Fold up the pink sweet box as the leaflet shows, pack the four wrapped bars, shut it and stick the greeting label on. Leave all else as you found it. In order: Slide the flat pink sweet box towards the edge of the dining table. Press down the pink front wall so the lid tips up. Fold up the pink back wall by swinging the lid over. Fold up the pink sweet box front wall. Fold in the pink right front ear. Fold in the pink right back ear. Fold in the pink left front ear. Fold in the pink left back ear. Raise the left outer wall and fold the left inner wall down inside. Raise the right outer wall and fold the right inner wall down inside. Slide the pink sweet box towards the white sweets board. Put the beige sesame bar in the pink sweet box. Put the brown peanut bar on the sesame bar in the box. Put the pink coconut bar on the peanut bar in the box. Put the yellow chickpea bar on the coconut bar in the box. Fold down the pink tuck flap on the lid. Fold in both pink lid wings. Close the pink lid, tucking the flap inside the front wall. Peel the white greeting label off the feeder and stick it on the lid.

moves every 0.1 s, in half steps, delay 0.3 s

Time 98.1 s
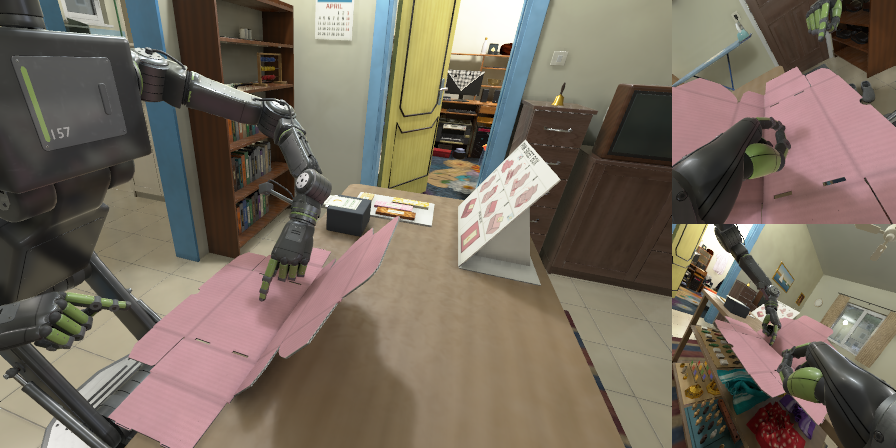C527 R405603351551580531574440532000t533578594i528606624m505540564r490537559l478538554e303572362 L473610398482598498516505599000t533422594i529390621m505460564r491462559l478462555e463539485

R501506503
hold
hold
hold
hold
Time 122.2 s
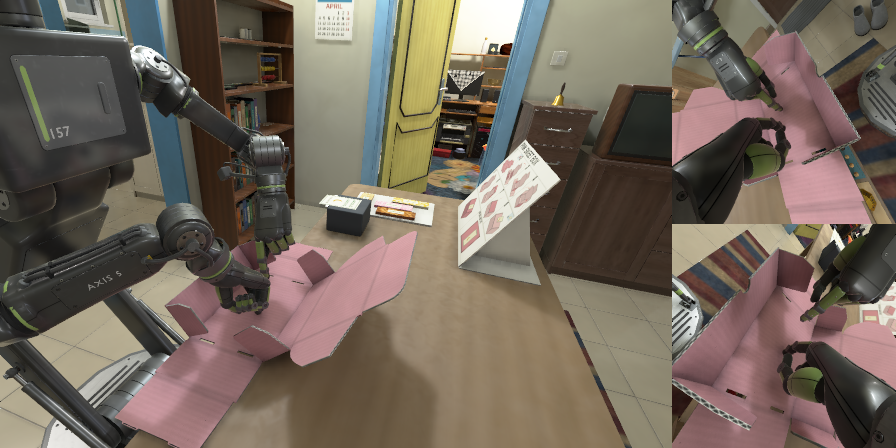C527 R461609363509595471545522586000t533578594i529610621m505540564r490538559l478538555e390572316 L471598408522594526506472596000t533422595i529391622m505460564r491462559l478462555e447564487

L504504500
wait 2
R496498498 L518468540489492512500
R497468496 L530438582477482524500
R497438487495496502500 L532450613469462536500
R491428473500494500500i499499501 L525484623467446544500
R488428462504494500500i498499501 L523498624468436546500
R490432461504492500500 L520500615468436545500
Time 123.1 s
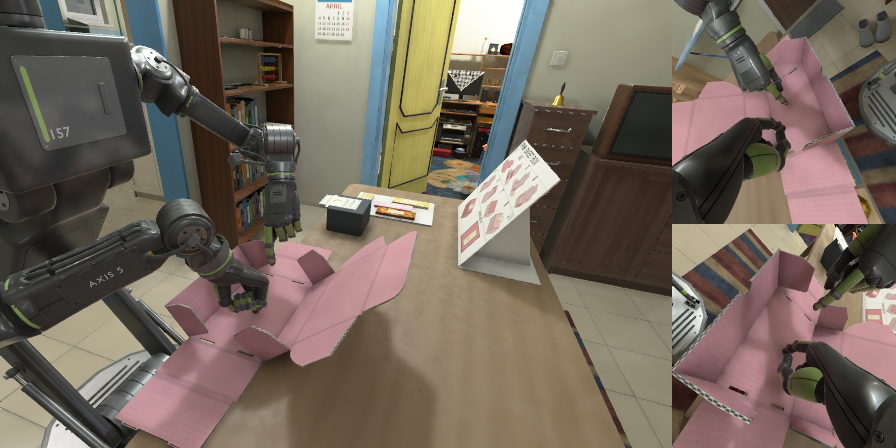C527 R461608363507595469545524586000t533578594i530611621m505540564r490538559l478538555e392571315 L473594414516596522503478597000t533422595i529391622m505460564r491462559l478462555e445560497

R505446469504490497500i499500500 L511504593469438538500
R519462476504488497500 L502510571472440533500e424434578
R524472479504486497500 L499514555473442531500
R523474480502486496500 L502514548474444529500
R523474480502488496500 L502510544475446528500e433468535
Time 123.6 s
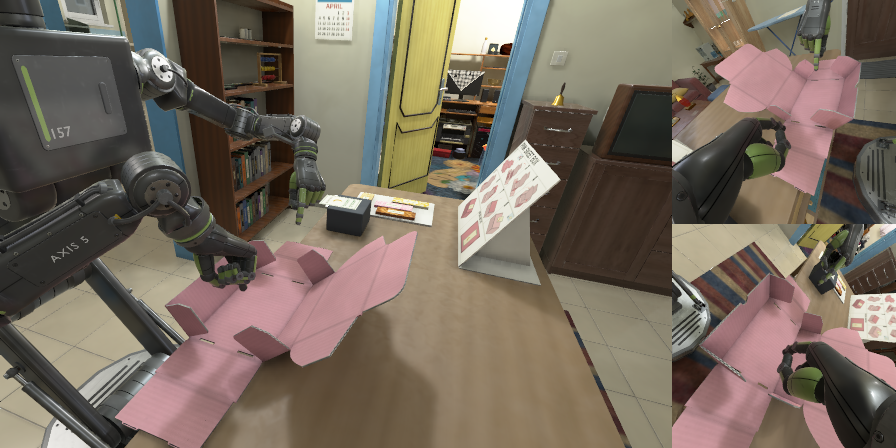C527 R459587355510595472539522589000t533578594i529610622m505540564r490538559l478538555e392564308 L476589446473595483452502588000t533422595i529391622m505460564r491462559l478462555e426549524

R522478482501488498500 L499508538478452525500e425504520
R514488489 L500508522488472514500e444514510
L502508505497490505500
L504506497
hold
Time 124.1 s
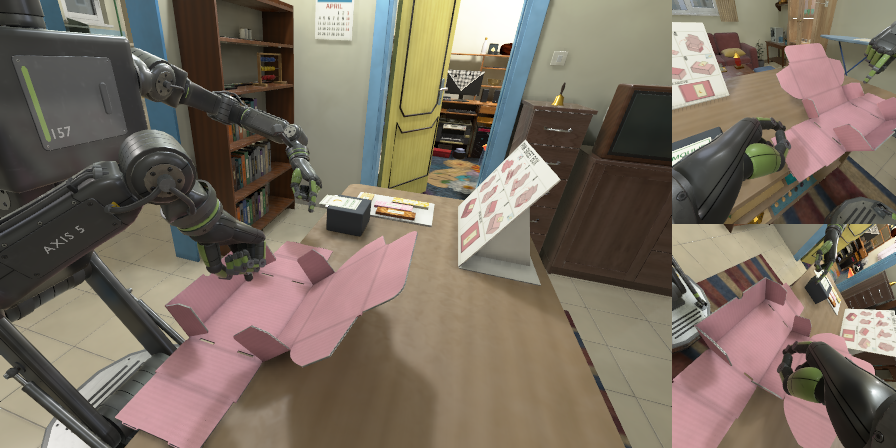C527 R465579350516596476529519594000t533578594i529610622m505540564r490538559l478538555e396559306 L475590458468578446414501552000t533422595i529391622m505460564r491462559l478462555e409541534

hold
hold
L503504495
hold
hold
hold
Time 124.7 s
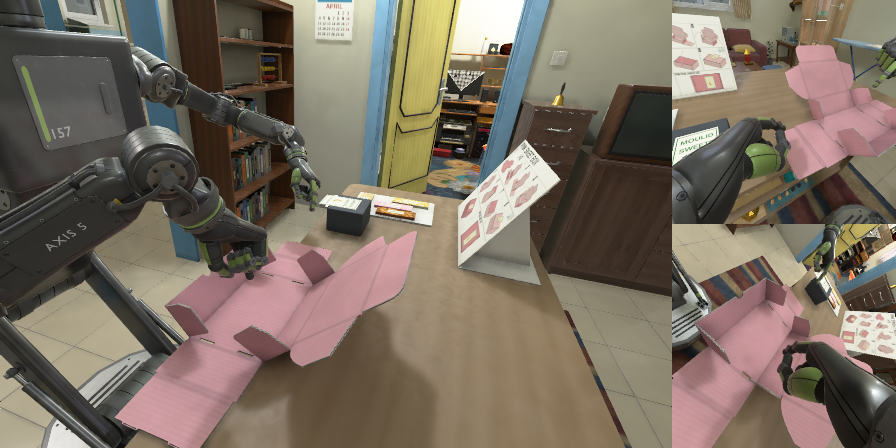C527 R465579350516596476528519594000t533578594i529610622m505540564r490538559l478538555e397559306 L475591459469577444412500548000t533422595i529391622m505460564r491462559l478462555e407542535

B495500500
B483501500
R498500499501500498500 L499502497 B467503499
R493498501 B455503499
B451503499
B454503499
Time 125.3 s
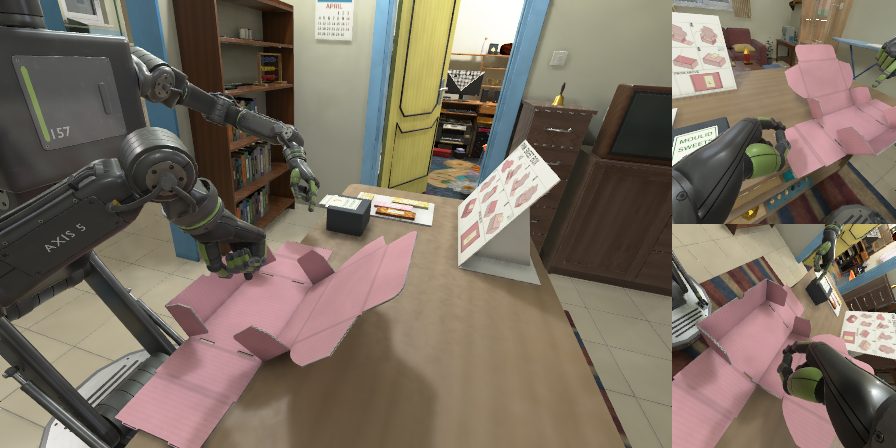C527 R464579351516596476528519594000t533578594i529610622m505540564r490538559l478538555e394559307 L473591459469577444412499548000t533422595i529391622m505460564r491462559l478462555e404542536

L510504494 B465503499
B482501500
hold
L513508491
L509506491
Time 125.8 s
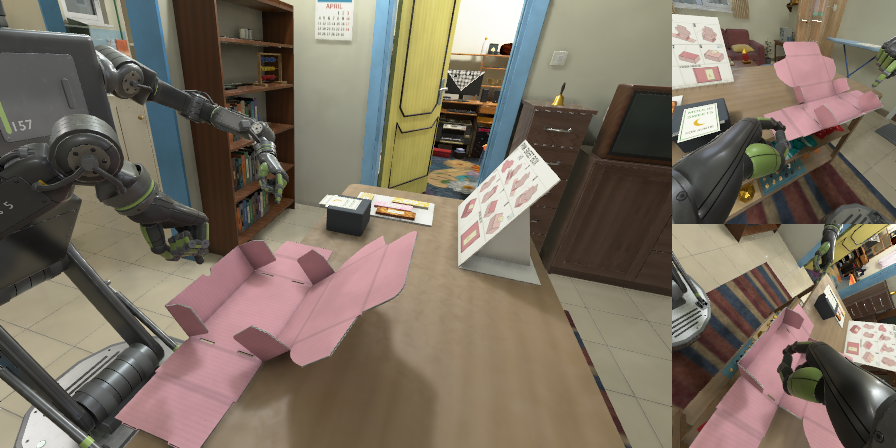C527 R440578360517595476528519594000t533578594i529610622m505540564r490538559l478538555e372559315 L449590469469577444412500548000t533422595i529391622m505460564r491462559l478462555e383542544

L500502496
hold
hold
hold
L506504496
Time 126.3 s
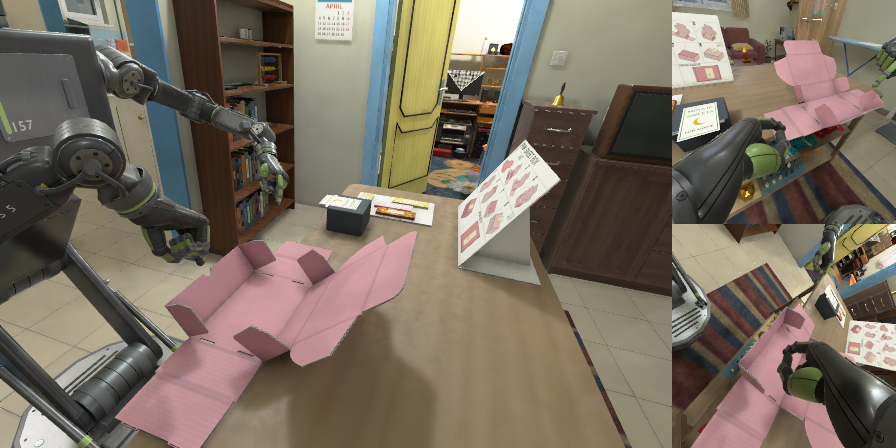C527 R441579360517596476528519594000t533578594i529610621m505540564r490538559l478538555e371559316 L451591468469577444412500548000t533422595i529391622m505460564r491462559l478462555e383542544

hold
hold
Rt500498503i499500500m500500501
Rt498483517i497499501m500497512r500497505l500499501 L504502496
Rt493457530i495497502m499513544r500499530l502496517
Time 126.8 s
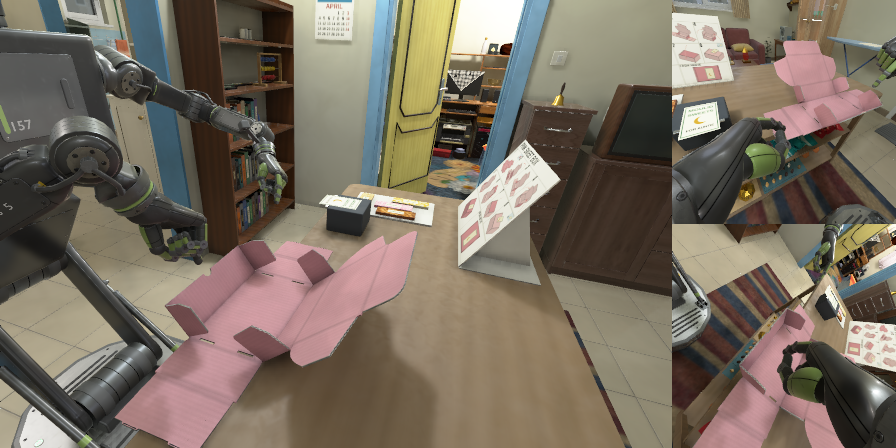C527 R440579360517596476528519594000t533578594i529610621m505540564r490538559l478538555e371559316 L450591468469577444412500548000t533422595i529391622m505460564r491462559l478462555e382542544

Rt489432528i494495503m499547558r497530559l499508542
Rt487436514i495497502m499559544r497562555l495544551
Rt488450499m499547517r498562530l492565531
Rt492473495m500523501l496556504
Rm500514500r500516498l499524495
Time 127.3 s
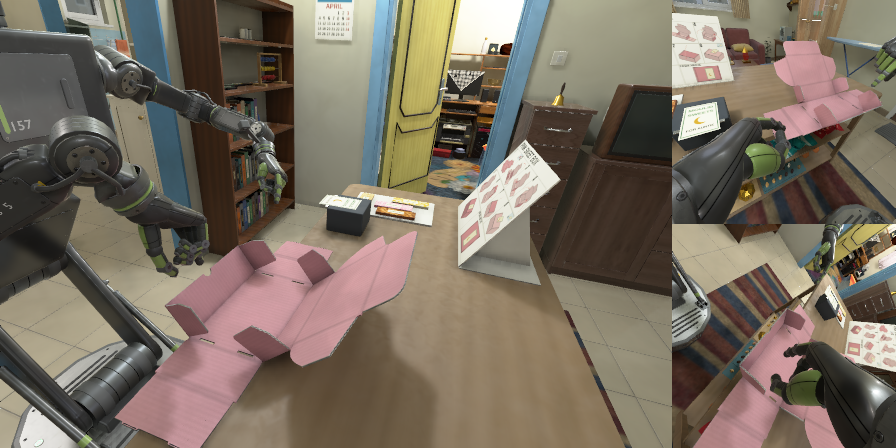C527 R440579360517596476528519594026t527538624i524608623m505552609r490538593l479533575e371559316 L450590468469577444412500548000t533422595i529391622m505460564r491462559l478462555e383542544

Rm500509500r500510498l500510495
Rt504500500i500499500l500505497
Rt504510502i501501500
Rt502521503i501490503
Rt500523502i501490503
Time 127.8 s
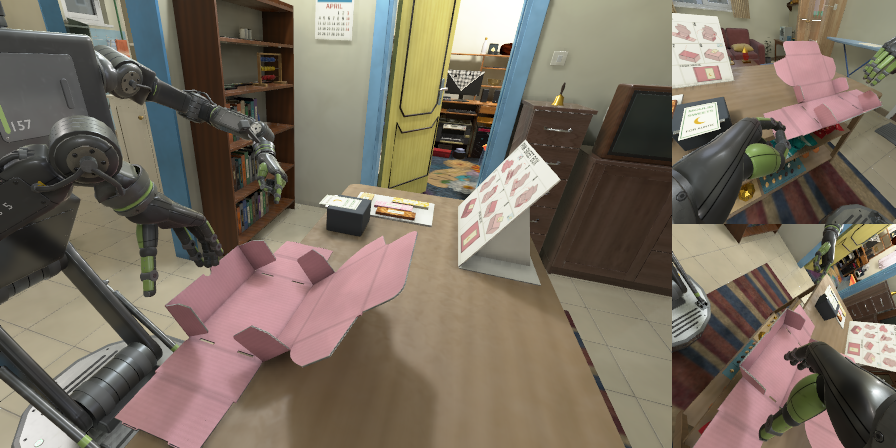C527 R440579360517596476528519594096t515488623i521604625m504605626r488604622l473600604e371559316 L450590468469577444412500548000t533422595i529391622m505460564r491462559l478462555e383542544

Rt500521500i500490502
Rt501515499
Ri500501500
Ri500505499
Ri500504500
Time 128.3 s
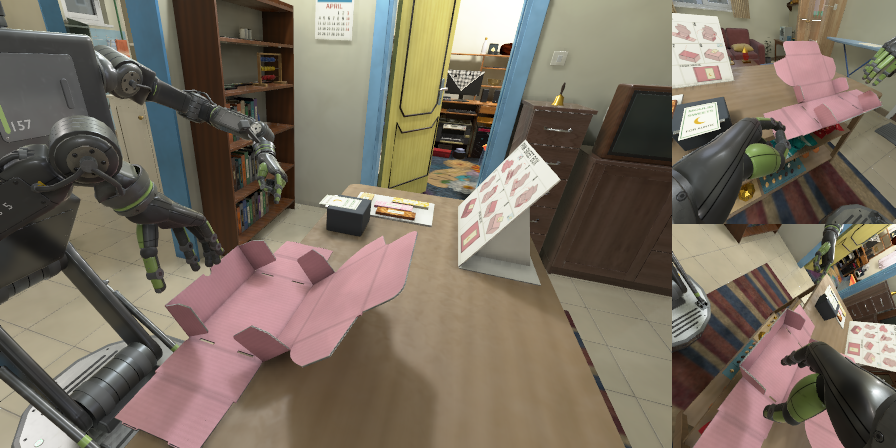C527 R440579360517596476528519594071t518513626i522591628m504606625r488607621l473602604e371559316 L450590468469577444412500548000t533422595i529391622m505460564r491462559l478462555e383542544

hold
Ri500501500
Ri500496501
hold
Ri500498500l499502499
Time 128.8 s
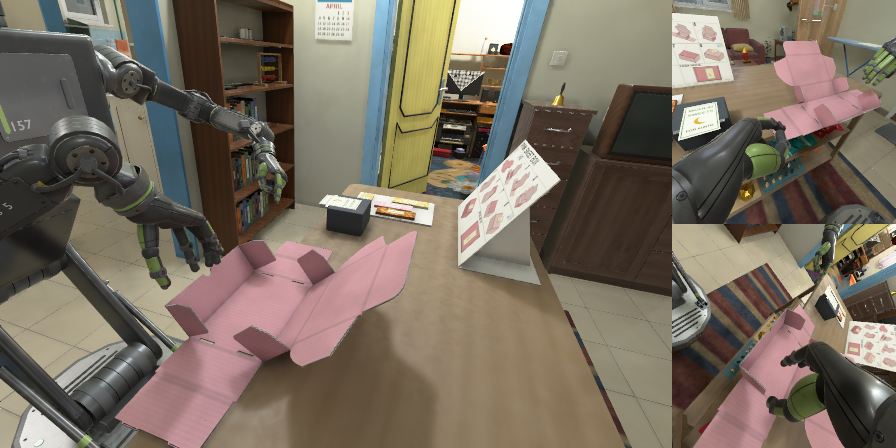C527 R440579360517596476528519594062t519521625i522591628m504606625r488607621l473602603e371559316 L450590468469577444412500548000t533422595i529391622m505460564r491462559l478462555e383542544

Lt500502503i499500500m500500501
Ri500500499 Lt499517517i497501501m500502514r500503505l500501501
Ri500497500 Lt494543530i494502502m500487544r499501529l502505515
Ri500495500 Lt489568527i494503502m499453557r497469559l499492543
Ri500493500 Lt487564513i495503501m499442543r497441555l494456551
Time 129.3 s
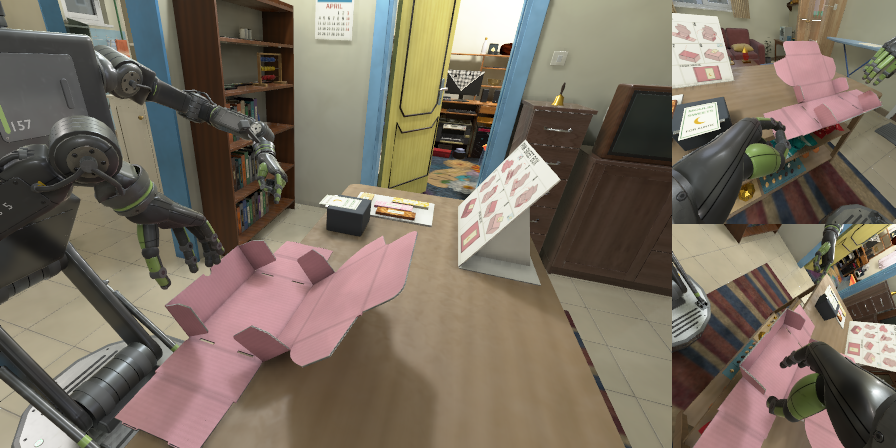C527 R440579360517596476528519594060t519521625i521587629m504606625r488607621l472603603e371559316 L450590468469577444412500548000t533422595i529391622m505460564r491462559l478462555e383542544

Ri500495500 Lt488549499m499454517r498432529l492434531
Ri500496500 Lt492527495i499501500m499477501l495444504
Ri500497499 Lt496513497m500486499r500482498l500475494
Lm500491500r500494499l500490495
Ri500498499 Lr500498500
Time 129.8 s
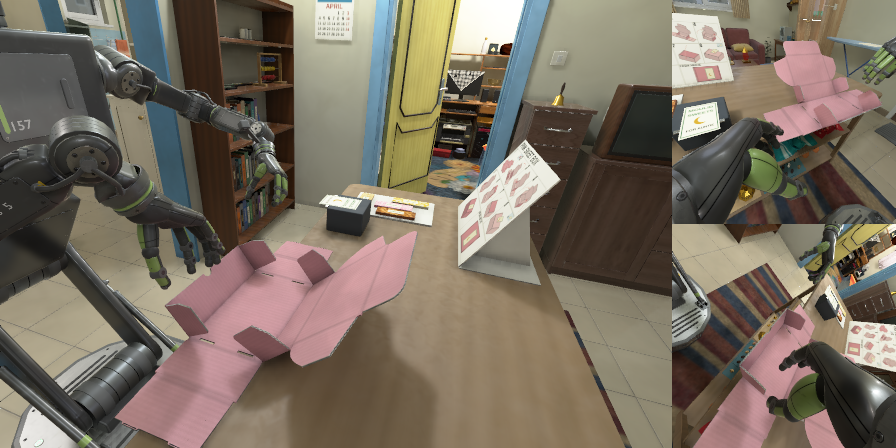C527 R440579360517596476528519594057t519521625i521581628m504606625r488607621l472604602e371559316 L450590468469577444412500548074t521493627i522394624m504413625r488423622l475439608e383542544

Ri500496499
Ri500496499
Ri500496499
Ri500497499
Lt512501500
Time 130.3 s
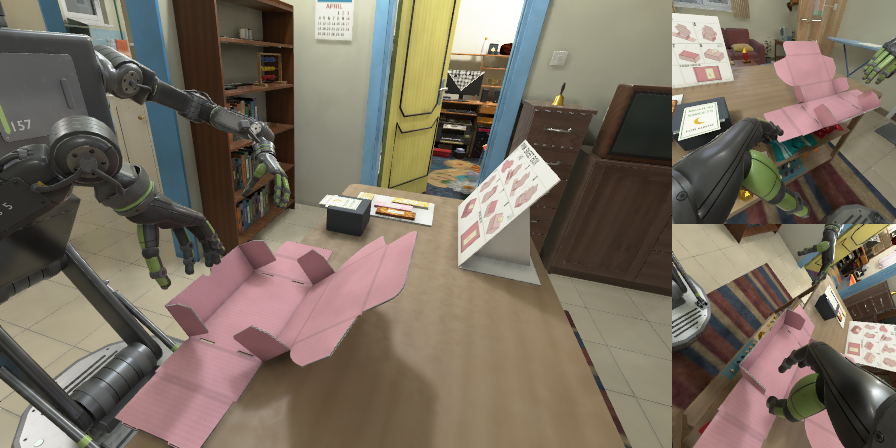C527 R440579360517596476528519594055t519521625i521576627m504606625r488607621l472604602e371559316 L450590468469577444412500548096t515512623i521394624m504394625r487393622l472396602e383542544

Lt515501499
Lt515501499
Lt513500499
Lt509500499
Lt511501498
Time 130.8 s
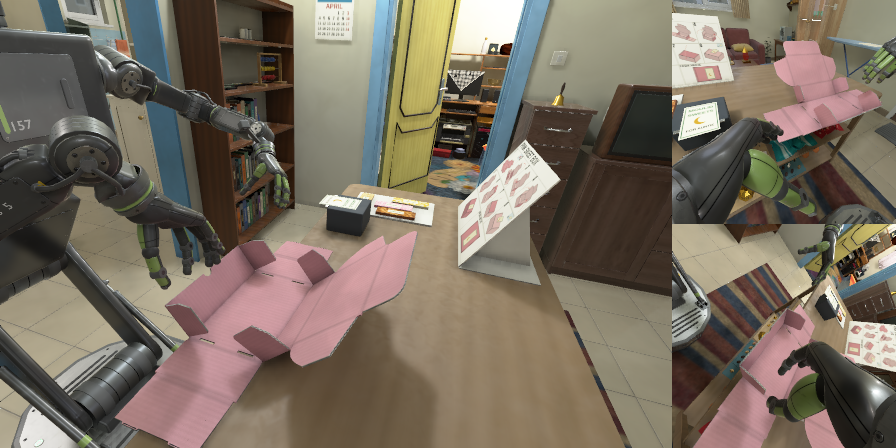C527 R440579360517596476528519594052t519521625i521571626m504606625r488607621l472604602e371559316 L450590468469577444412500548096t525514623i521394624m504393625r487393622l472396602e383542544

Lt513501497
Lt512500497
Lt512499496
hold
hold
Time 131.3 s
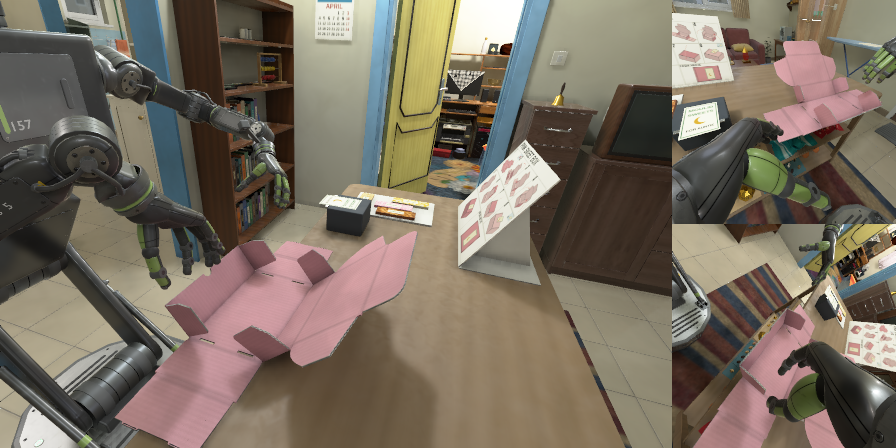C527 R440579360517596476528519594052t519521625i521571626m504606625r488607621l472604602e371559316 L450590468469577444412500548096t544514620i521394624m504393625r487393622l472396602e383542544

hold
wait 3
Le480514499
Le471542487
Le465564476
L504502497e464572469
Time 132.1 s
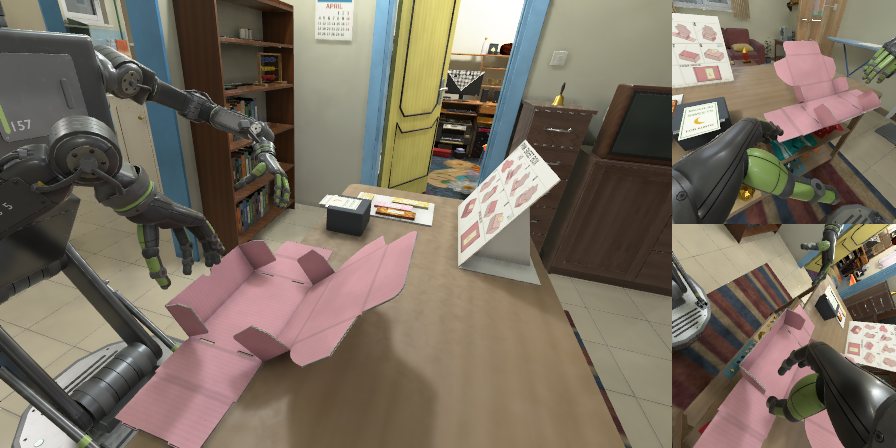C527 R440579360517596476528519594052t519521625i521571626m504606625r488607621l472604602e371559316 L450590468469577444412500548096t556513616i521394624m504393625r487393622l472396602e383542544

Le467572463
Le470570458
Le475566452
Le478564446
Le482562442
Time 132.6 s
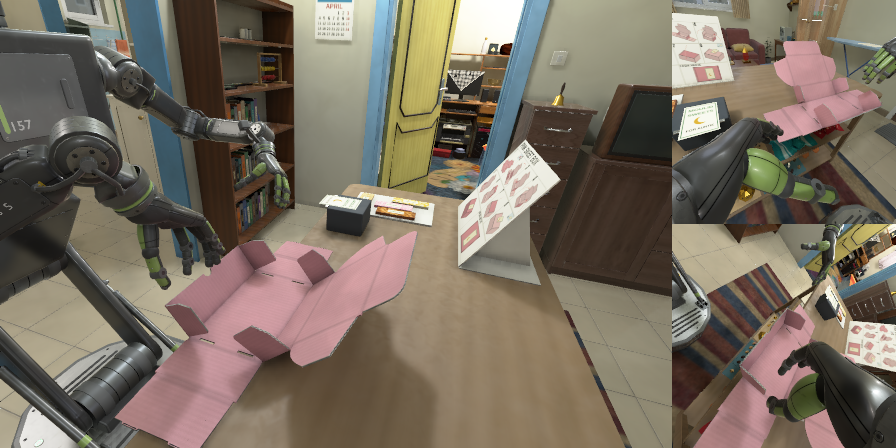C527 R440579360517596476528519594052t519521625i521571626m504606625r488607621l472604602e371559316 L450590468469577444412500548096t556513616i521394624m504394625r487393622l472396602e378558537

L501504498e486550448
Le488526471
hold
hold
R534510486496498498500 L508526493495488502500
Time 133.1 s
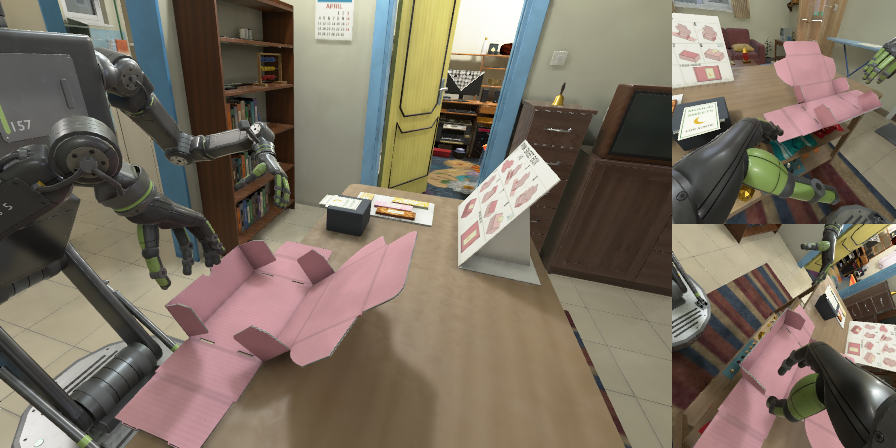C527 R440579360517596476528519594052t519521625i521571626m504606625r488607621l472604602e371559316 L450590468469577444412500548096t556513616i521394624m504394625r487393622l472396602e376575522

R568518472496496496500 L515548488491476504500
R583520468494494495500 L517560484488472505500
R584520466494494495500 L517558484488472505500
R582520467494494495500 L516558486488472505500
R575522471494494495500 L516556486489474504500
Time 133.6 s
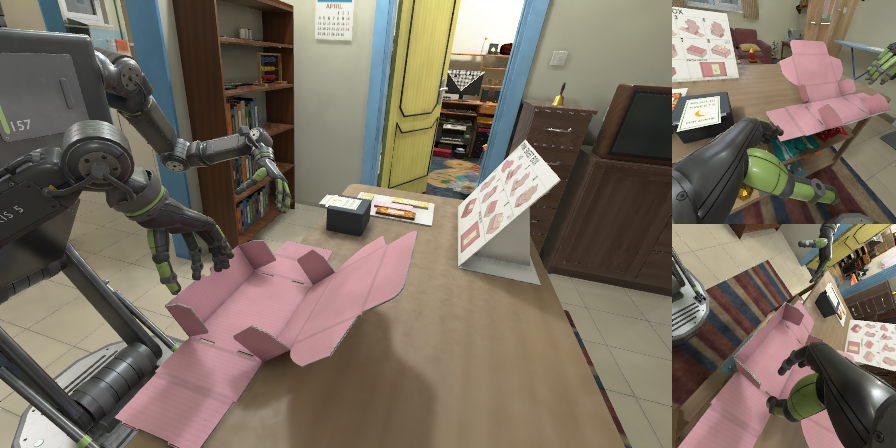C527 R447580357519595474527520594052t519521625i521571626m504606625r488607621l472604602e375558317 L451595467473574439409500541096t556513616i521394624m504394625r487393622l472396602e373578518

R548536480496496496500 L513558488495484502500
R520552492 L509558491497494501500
R504562497 L506558492
R503560499 L506556492
R503558499 L511544483
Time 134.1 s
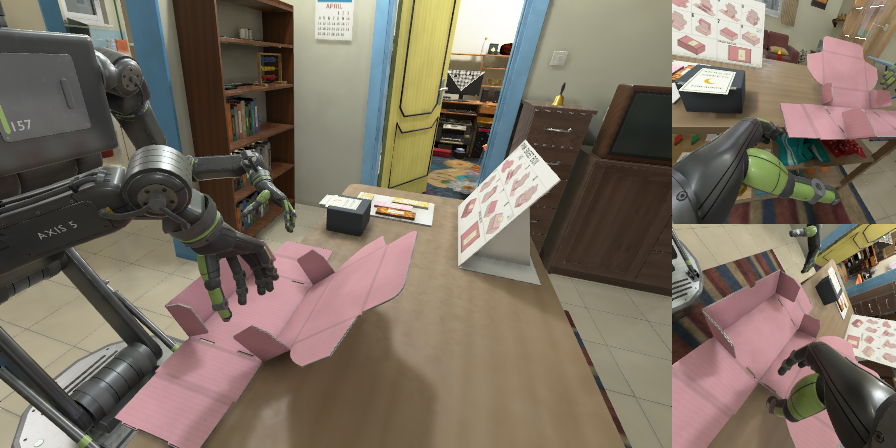C527 R466586350524592470523524594052t519521625i521571626m504606625r488607621l472604602e385553323 L456610463485567427402500519096t556513616i521394624m504394625r487393622l472396602e367584508

R503550499 L513528475
R504530497 L510514480
R502512496
hold
hold
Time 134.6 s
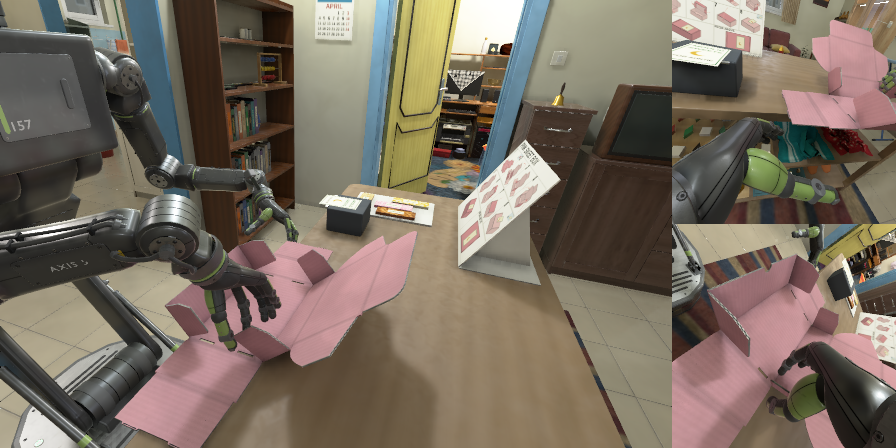C527 R466601350524592470523524594052t519521625i521571626m504606625r488607621l472604602e382558325 L458622460486566427402500519096t556513616i521394624m504394625r487393622l472396602e368587503

hold
hold
R505504498 L502502501
hold
hold
hold
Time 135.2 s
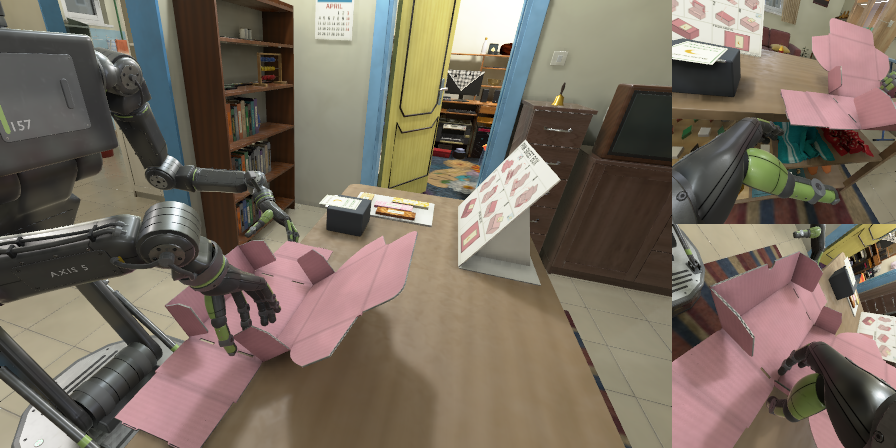C527 R466602350524592470524524594052t519521625i521571626m504606625r488607621l472604602e382559325 L458622459486567427402500519096t556513616i521394624m504394625r487393622l472396602e369587502

Rt500503500i500494501
Rt500519499i500486497
Rt502529493i500486497
Rt503530491i500487496
Rt504527488i499487495
Rt503526486
Rt502526486
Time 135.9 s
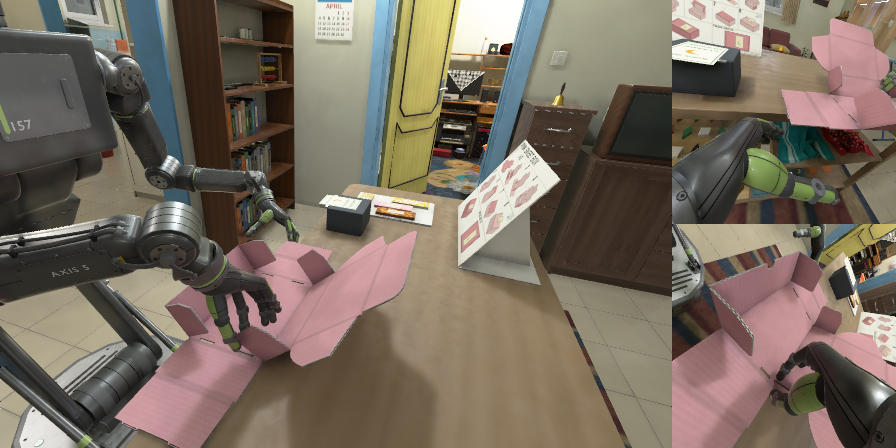C527 R466602350524592470524524594030t519538624i521559624m504606625r488607621l472604602e382559326 L458622459486567427402500519096t556513616i521394624m504394625r487393622l472396602e369587503

R504504497t502526485
Rt501526485
Rt501526484
Rt501524485
hold
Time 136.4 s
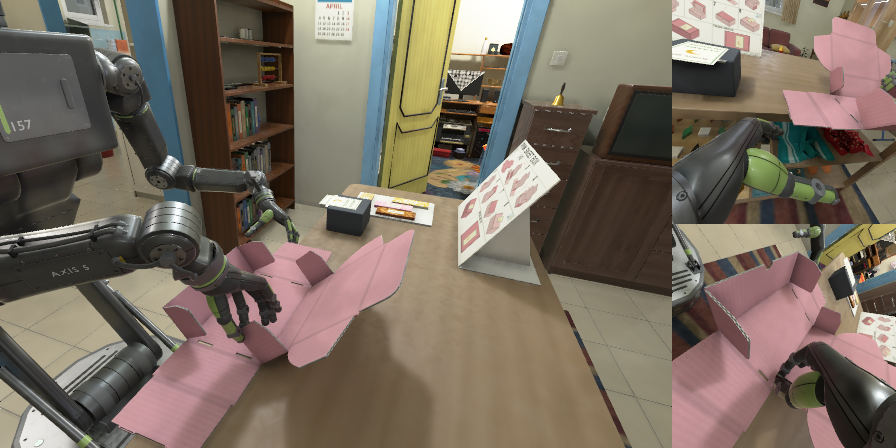C527 R466602350524592470524524594020t521549621i521562624m504606625r488607621l472604602e382559326 L458622459486567427402500519096t556513616i521394624m504394625r487393622l472396602e369587503

hold
R496510503
R487516507
R484520510
R485520508
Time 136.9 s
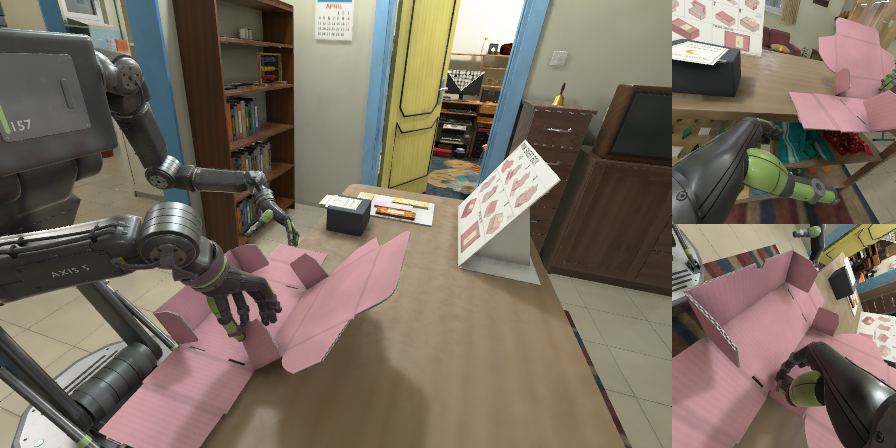C527 R466602350524592470524524594018t521553620i521564625m504606625r488607621l472604602e382559326 L458622459486567427402500519096t556513616i521394624m504394625r487393622l472396602e369587503

R487522507499498502500
R493522505
R496522504
R496522504
hold
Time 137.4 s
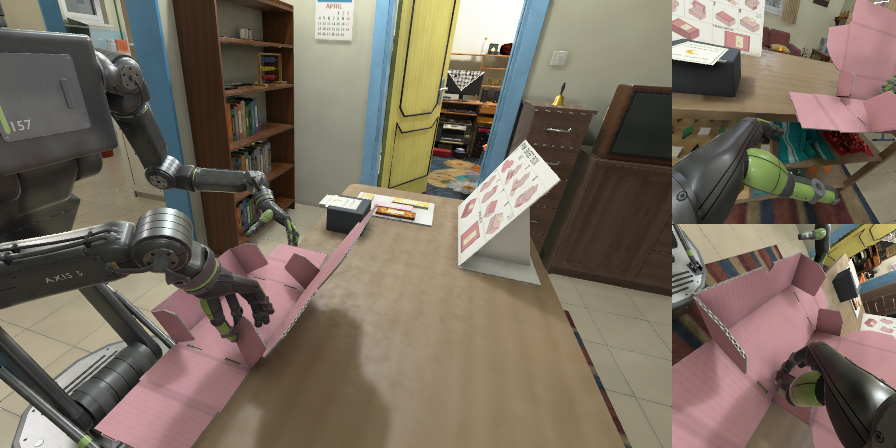C527 R462605352525592470524524594018t522553619i521565625m504606625r488607621l472604602e379562325 L458622459486567427402500519096t556513616i521394624m504394625r487393622l472396602e369587503

R500510500
hold
hold
R501510498
R501516498
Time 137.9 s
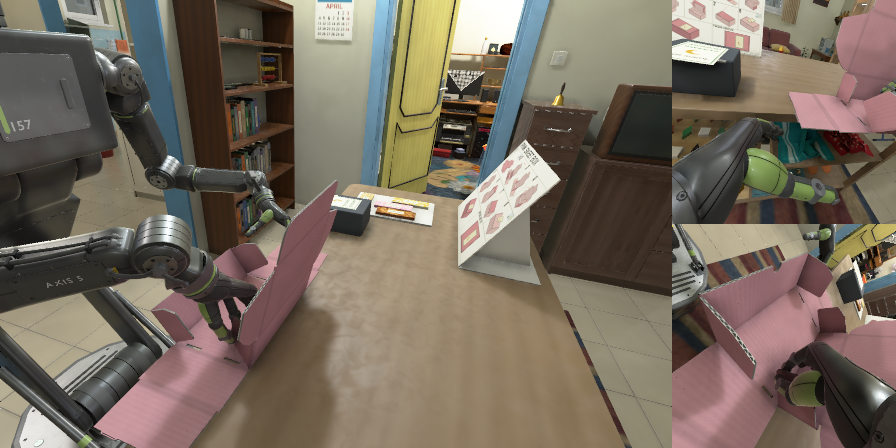C527 R461608353525592470523524594017t524554619i520565625m504606625r488607621l472604602e377563325 L458622459486567427402500519096t556513616i521394624m504394625r487393622l472396602e369587503

R501518498
R504518497
R502520496t499519487
R502522496 L503504499
R502522496t498519487m500502500
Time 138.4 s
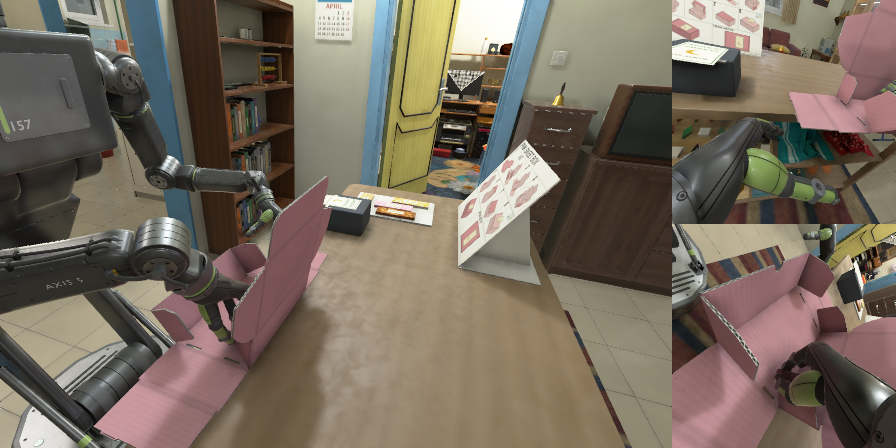C527 R461609353525592471523524594016t524554618i520565625m504606625r488607621l472604602e377564325 L458622459486567427402500519096t556513616i521394624m504394625r487393622l472396602e369587503

hold
Rt496519487
Rt495519488m500503501
hold
R500522496 L499502488
R500524496 L494502468500502500500
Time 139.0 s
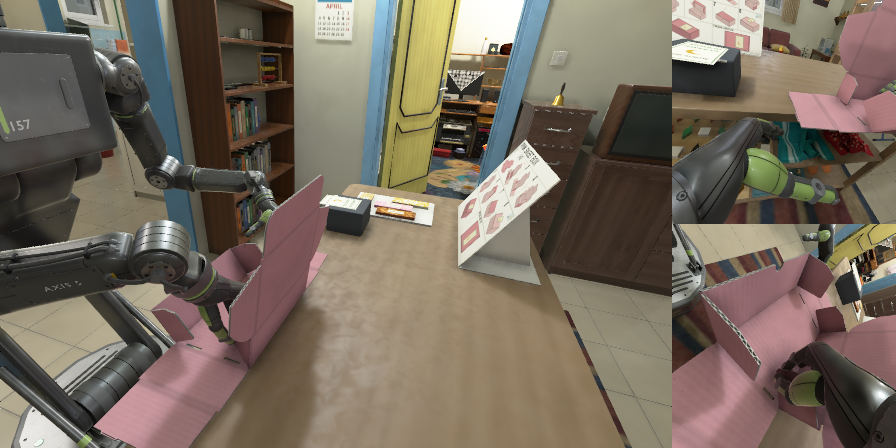C527 R461610354526592472523522595015t525555618i520565625m504605625r488607621l472604602e377564326 L458622459486567427402500519096t556513616i521394624m504394625r487393622l472396602e369587503

L490502450
R502526496 L488500444500502500500
L490490454501504498500
Rt498519488 L495472470503506495500e482502495
L500460482503508490500
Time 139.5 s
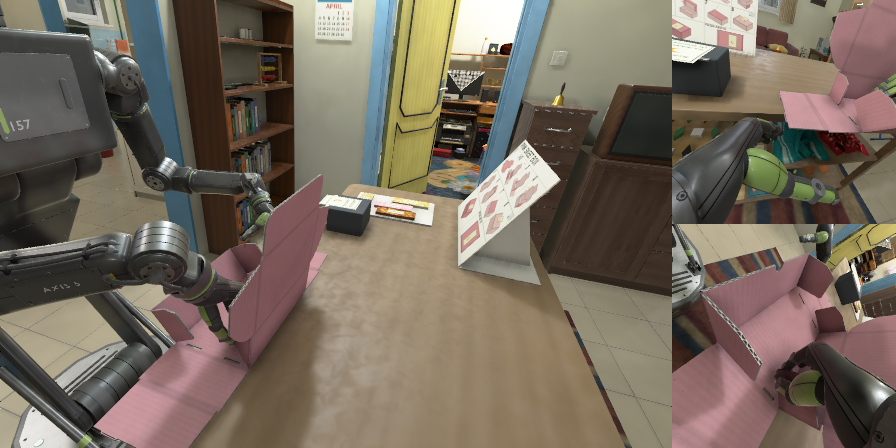C527 R461610354527592473523522595015t525555618i520565625m504605625r488607621l472604602e377564325 L456622452485567427402500520096t556513616i521394624m504394625r487393622l472396602e368588500

Rt497519488 L503456486503510490500
Rt496519488 L504458484503512486500
L507462481503516477500
Rt495519488 L510466480503518472500
L511466479504518471500
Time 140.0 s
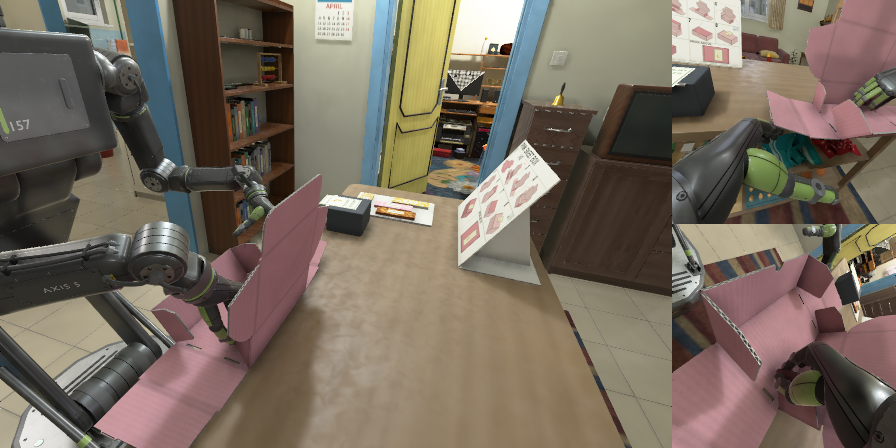C527 R461610354527592473523521595015t525555618i520565625m504604625r488607621l472604602e377564326 L454614446485569429403505526096t556513616i521394624m504394625r487393622l472396602e367588499

L506470471506514467500
L498476461508504462500
L493482452510498458500
L490482448513496457500
L490486439518490455500
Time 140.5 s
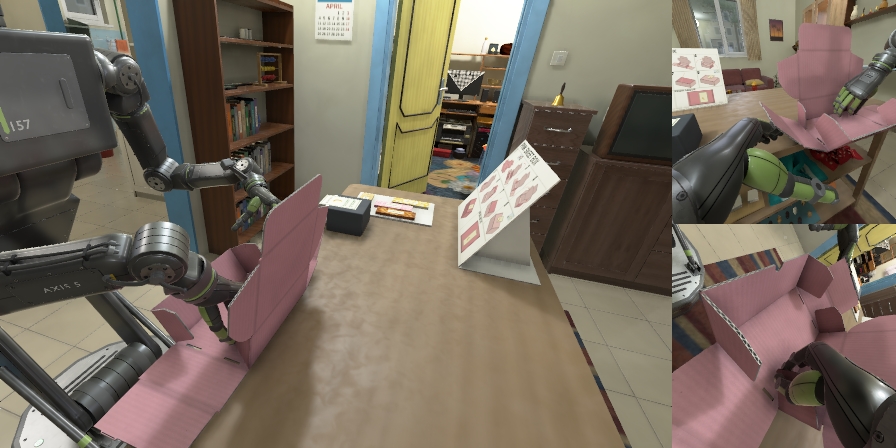C527 R461610354527592473523521595015t525555618i520565625m504604625r488607621l472604602e377564326 L456603440496575434414531540096t556513616i521395624m504394625r487393622l472396602e369588500

L486492421526480453500e423510430
L488492413528474458500e417506398
L493492420528474472500e427498382
L510496436525478486500e464496403
L535496453520488497500e515502449
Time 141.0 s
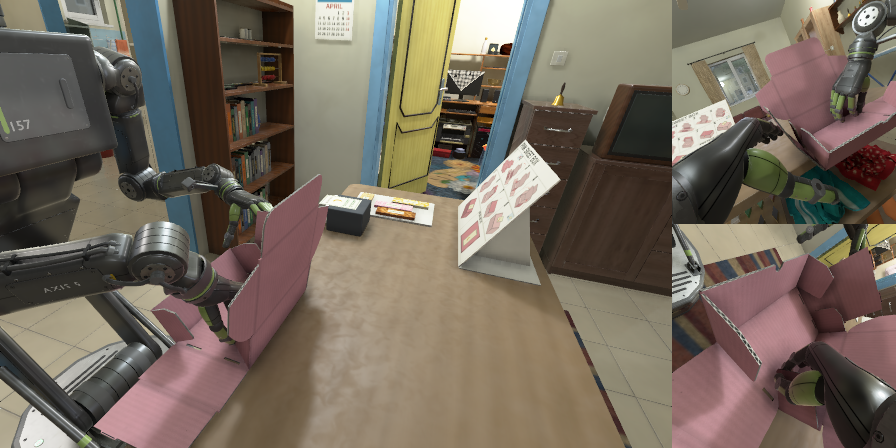C527 R461610354527592473523521595015t525555618i520565625m504604625r488607621l472604602e377564326 L454598424535579450428557540096t556513616i520395624m504394625r487393622l472396602e357591487

R502526496 L554498465513502502500e559510494
L557500468508514506500t503500500e585510532
L548502468507526508500e602504568
L531506466508540511500t506498499e622490600
L516516468514546516500t510497497e619478592
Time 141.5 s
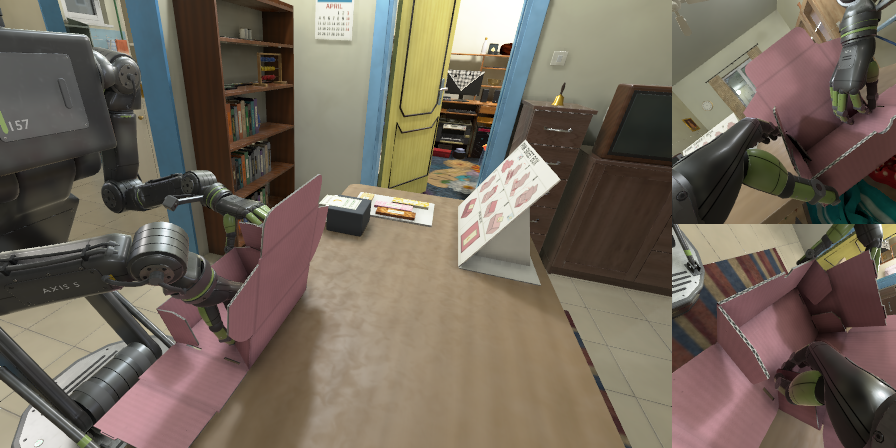C527 R461610354527592473523521595015t525555618i520565625m504605625r488607621l472604602e377564326 L459596411548582468429557541096t556514616i519395624m504394625r487393622l472396602e357592467

L509528473524542519500
L505530480526536515500t500498501
L499522497519530512500
L496514512512528508500
L496512516508528506500t499499501m501503501
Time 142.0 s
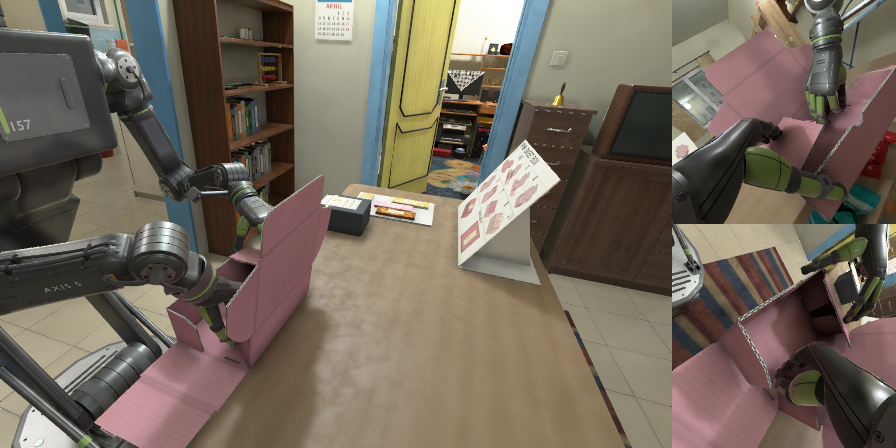C527 R461610354527592473523521595015t525555618i520565625m503604625r488607621l472604602e377564326 L465598404528590466441544567096t567514612i519394623m504393625r487393622l472396602e388589484

L497512514509530505500m501505501
L500510513513534502500i500501500m501506501
L504508511517540502500m501507501
R500526496 L506506510519542503500i500501500
L505508507515534501500i500500501
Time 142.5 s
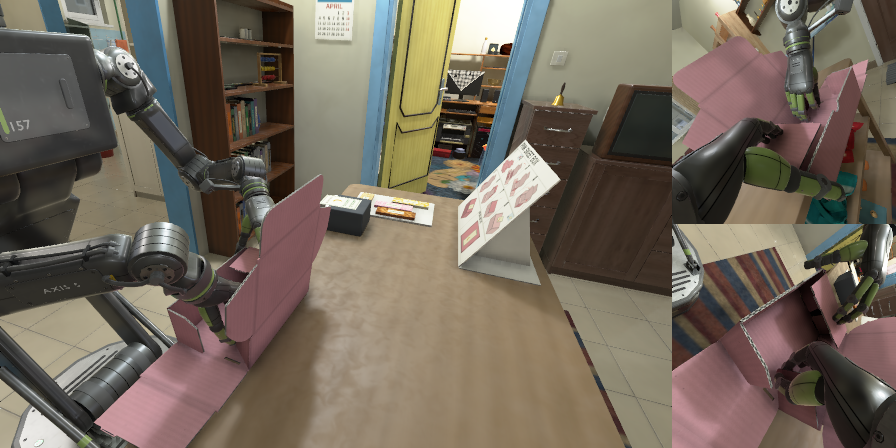C527 R461610354527592473523521595015t525555618i520565625m503604625r488607621l472604602e376564325 L464599405515594471462533586096t564513613i521393623m503390625r487393622l472396602e401583491

L503510504510520503500
L501510503505508503500i500501501m501503501
hold
hold
L502510501505506503500t469497510i500513502m501513501r500511500l501507504
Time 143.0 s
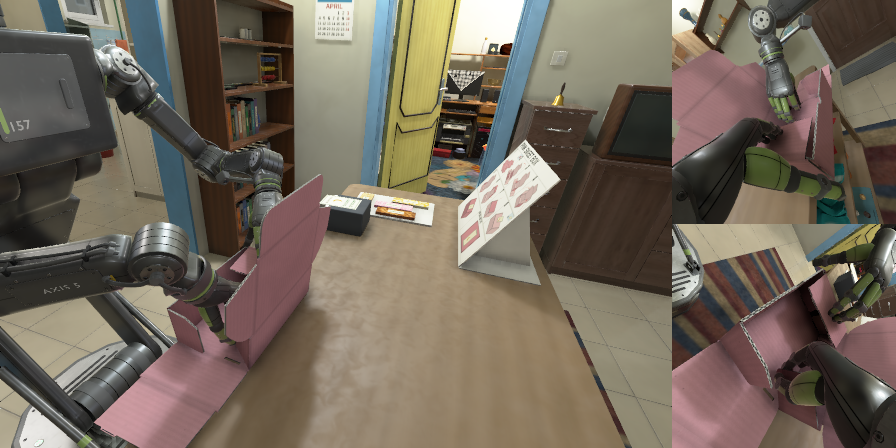C527 R461610354527592473523521595015t525555618i520565625m503604625r488607621l472604602e376564325 L465599407510597477486524596096t565513613i521393623m503391624r487393622l472396602e412576493

L504510497507512504500t450488511m501515501r500512500l501508504
L504512497508514502500i500515501r500511500
L505512498508514502500t479486501i501513500m501513500r500511500l500511504
L504512500508514502500t495488500i501512500m501513500r500512500l500513502
L505510498508514502500t499488500i500513500m501513500r500511500l499513501
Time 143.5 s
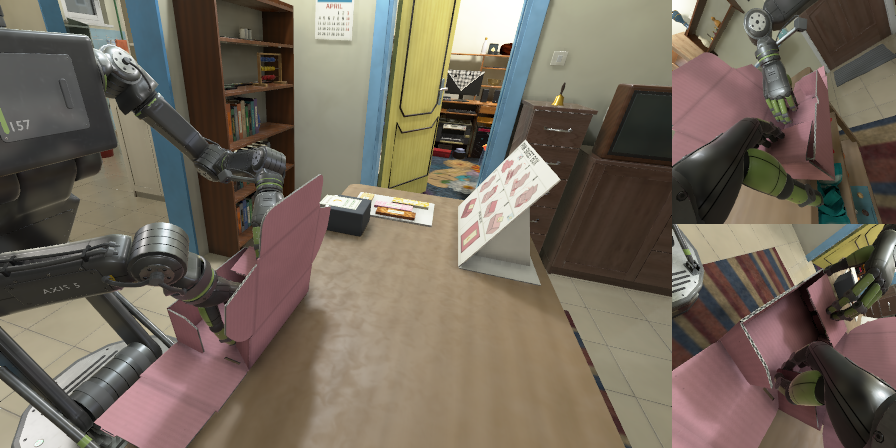C527 R461610354527592473523521595015t525555618i520565625m503604625r488607621l472604602e376564326 L465598406508597479491522597090t527506624i520403625m503399625r488404622l473403606e413575491

L504510497506514501500t500488500i500513500m500512500r500512500
L504510497506514501500t500489500i500499500m500499500r500498500l500502499
L505510498508514502500t500499500i500501500m500500501r500500499l500498500
L506508496508514502500t500498500i500503500m500501500r500501500
L505506494506512501500i500505500m500503500r500501500
